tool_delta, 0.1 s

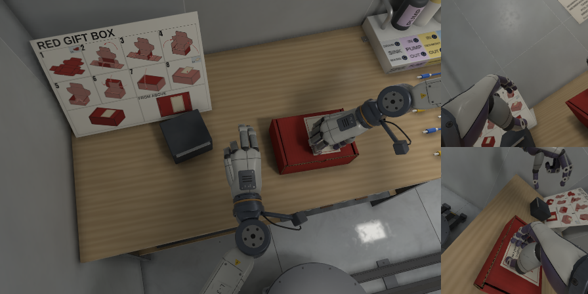R 292 828 328, 1 100 -2, -99 0 -17, 33, tips 15 23 124, 21 71 125, 4 71 125, -12 72 122, -28 74 109. L 61 719 289, -7 64 76, 6 77 -64, 70, tips 15 -4 124, 24 -89 125, 6 -89 125, -10 -40 66, -21 -39 59. Base. Camera 921, 0 93 37, 100 0 0

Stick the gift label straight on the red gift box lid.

R496481468500500500501t500499501i500500500m500501501l500500500 L500500500500500500499t500500500i500500500m500500500r500500500l499500500 B500500500
